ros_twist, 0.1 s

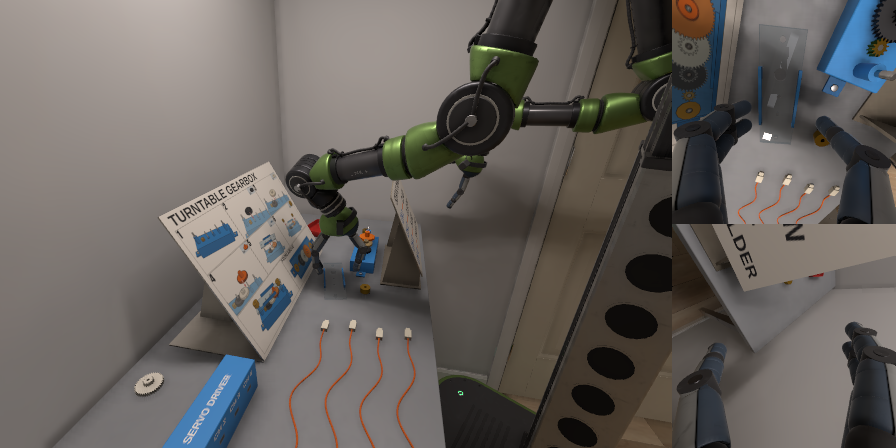R 357 -147 182, 68 19 -71, 68 18 71, 126, tips 0 -75 146, 12 74 147, -12 74 147. L 407 251 51, 0 1 -100, -71 -70 -1, 72, tips 0 45 147, 12 -44 148, -12 -44 148. Base. Camera -22 749 443, 61 -69 -39, -75 -66 1

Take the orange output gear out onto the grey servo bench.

right_twist: {linear: {x: 0.000, y: 0.000, z: 0.000}, angular: {x: 0.00, y: 0.00, z: 0.00}}
right_gripper: {position: 0.126}
right_thumb: {thumb_x: 0.000, thumb_y: 0.000, thumb_z: 0.000}
right_index: {index_x: 0.000, index_y: 0.000, index_z: 0.000}
right_middle: {middle_x: 0.000, middle_y: 0.000, middle_z: 0.000}
left_twist: {linear: {x: 0.000, y: 0.000, z: 0.000}, angular: {x: 0.00, y: 0.00, z: 0.00}}
left_gripper: {position: 0.124}
left_thumb: {thumb_x: 0.000, thumb_y: 0.046, thumb_z: -0.005}
left_index: {index_x: 0.000, index_y: -0.056, index_z: -0.005}
left_middle: {middle_x: 0.000, middle_y: -0.061, middle_z: -0.010}
cmd_vel: {linear: {x: 0.000, y: 0.000}, angular: {z: 0.00}}
